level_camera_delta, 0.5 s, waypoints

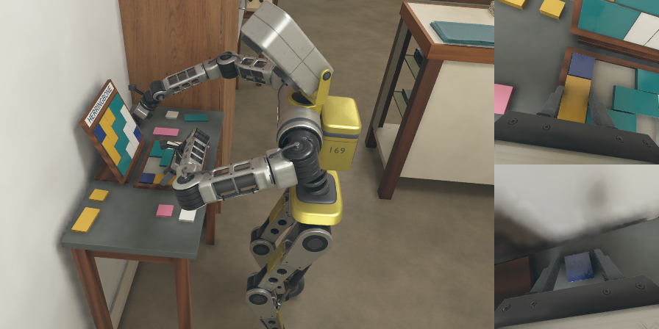R -416 991 1446, -60 79 8, 13 0 99, 66. L -228 985 1116, -56 83 4, 7 0 100, 48. Base. Camera 1017, 4 63 77, 100 -6 0

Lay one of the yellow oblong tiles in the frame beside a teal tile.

R500503500500500500476 L500502500500499500510 B500500500
